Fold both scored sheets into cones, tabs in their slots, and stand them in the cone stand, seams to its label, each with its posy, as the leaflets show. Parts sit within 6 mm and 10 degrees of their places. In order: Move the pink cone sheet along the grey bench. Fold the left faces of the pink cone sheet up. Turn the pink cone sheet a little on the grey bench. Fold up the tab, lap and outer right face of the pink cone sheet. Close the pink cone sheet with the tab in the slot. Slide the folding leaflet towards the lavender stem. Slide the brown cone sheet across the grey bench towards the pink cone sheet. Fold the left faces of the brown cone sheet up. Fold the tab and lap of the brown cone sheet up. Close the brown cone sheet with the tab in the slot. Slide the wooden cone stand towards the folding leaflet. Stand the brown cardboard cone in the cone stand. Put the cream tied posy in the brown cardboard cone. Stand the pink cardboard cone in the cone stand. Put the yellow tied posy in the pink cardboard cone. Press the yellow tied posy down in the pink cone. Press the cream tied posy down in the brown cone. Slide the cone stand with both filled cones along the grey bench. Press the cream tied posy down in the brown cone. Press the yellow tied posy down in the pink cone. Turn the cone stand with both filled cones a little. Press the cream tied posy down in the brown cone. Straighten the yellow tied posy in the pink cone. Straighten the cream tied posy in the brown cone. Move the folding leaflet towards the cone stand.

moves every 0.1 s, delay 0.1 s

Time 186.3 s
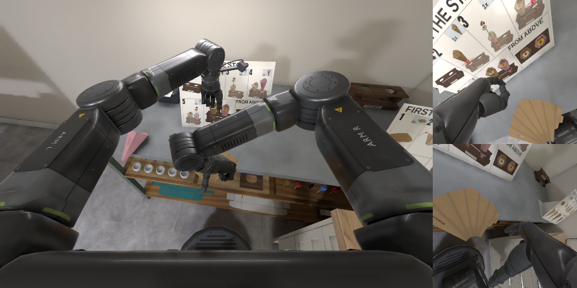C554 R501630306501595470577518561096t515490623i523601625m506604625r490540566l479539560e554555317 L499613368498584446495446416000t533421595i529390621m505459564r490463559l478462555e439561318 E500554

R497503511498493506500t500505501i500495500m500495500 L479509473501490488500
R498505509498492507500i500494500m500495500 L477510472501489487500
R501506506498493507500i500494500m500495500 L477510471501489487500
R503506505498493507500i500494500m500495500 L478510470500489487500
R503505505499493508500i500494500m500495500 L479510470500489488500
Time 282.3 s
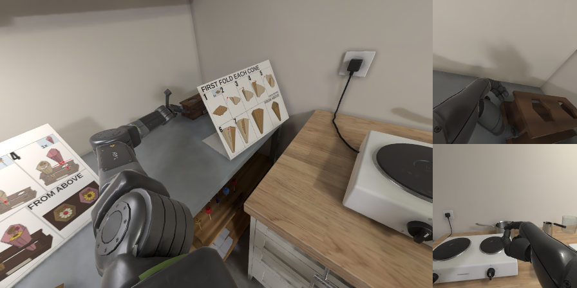C538 R626543219494564576584462539000t532578595i529610621m505540564r490537559l478538554e579571118 L441600464556547569578500437063t513503624i524423626m506428625r490460566l479461559e420565339 E560535

Li500506500m500505500
Li500506500m500505500
Li500506500m500505500
Li500506500m500505500
Li500506500m500505500
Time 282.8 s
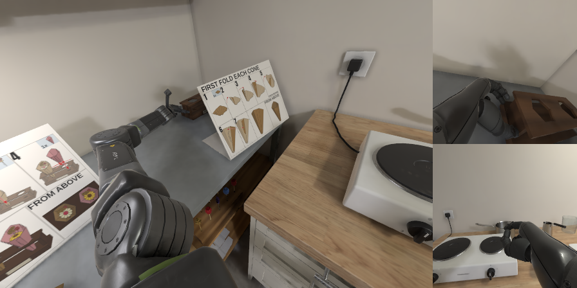C538 R626543219494564576584462539000t532578595i529610621m505540564r490537559l478538554e579571118 L441600464556547569578500437054t513503624i524432626m506436625r490460566l479461559e420565339 E560535

Li500507500m500505500
Li500507500m500505500
Li500507500m500505500
Li500507500m500505500
Li500507499m500506499
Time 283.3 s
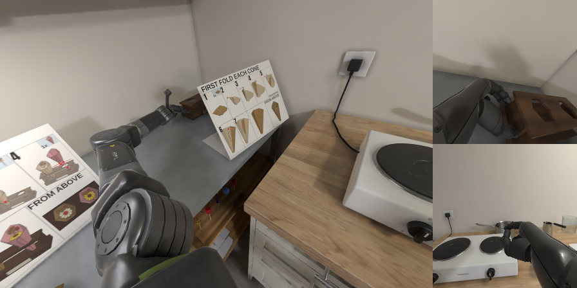C538 R626543219494564576584462539000t532578595i529610621m505540564r490537559l478538554e579571118 L441600464556547569578500437045t514503624i524442626m506444626r490460566l479461559e420565339 E560535

Lt501498500i499504499m500501499
Lt501491501i498505498m500502498r500500499l500500499
Lr500500498
Lt502490501m500502499l500499498
Lt502490501i500503499m500502500r500499498
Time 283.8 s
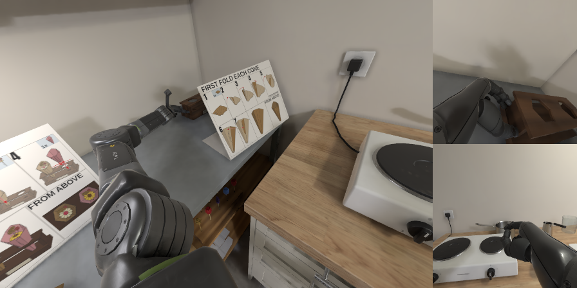C538 R626543219494564576584462539000t532578595i529610621m505540564r490537559l478538554e579571118 L441599464556547569578500437038t513501624i523447625m506448623r490460564l478461558e420565339 E560535

Lt502490501r500499498l501499498
Lt502489501i499505498m499502499r500499498
Lt502488501i499506498r500500498l500500498
L500499498i499503499m500499500l500500499
L497499495t501489501i501491501m501486503r500500501l500500501
L494498493t501487500i501484500m501477503r500500502
L492498492t501494500i501474500m500475502r500499503l500500503
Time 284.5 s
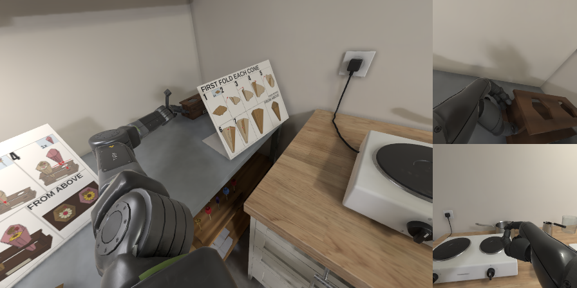C538 R626543219494564576584462539000t532578595i529610621m505540564r490537559l478538554e579571118 L440600463556547569578500437037t515494625i524441626m506442625r490459562l479460556e418566338 E560535

L495498494t500506499i499473499m500473500r500500502l500500502
Lt500514499i499475499m500475499r500500502
L502499498t500517499i499479499m500478499l500501501
L505500496501502499500t500514499i500484499m500484500r500501501
L507500494502502498500t500509499
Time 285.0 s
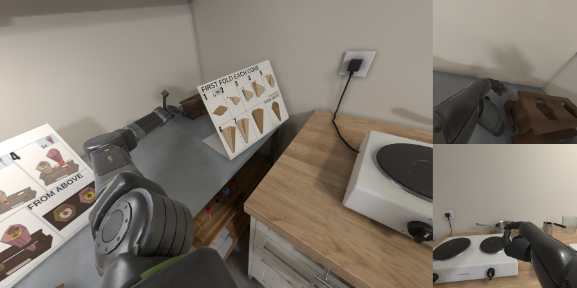C538 R626543219494564576584462539000t532578595i529610621m505540564r490537559l478538554e579571118 L438600461556547569578500437088t515505624i524401625m506402625r490459565l478461559e417567336 E560535

L508500494503502498500m500496500l501500501
L508499494503503498500
L508499494503503498500
L507499495502502498500
L505499497
